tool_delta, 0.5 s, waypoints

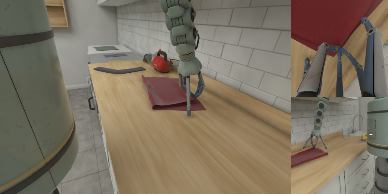R 238 314 629, 36 91 19, 93 -33 -16, 0, tips 0 -4 193, 103 -33 189, 4 6 194, -3 4 192, -119 -39 182. Camera 1261, 1 47 88, 100 -3 0

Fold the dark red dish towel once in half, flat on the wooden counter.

R484515504496496501518t500521490i500500500m487483490r511485491l499499500
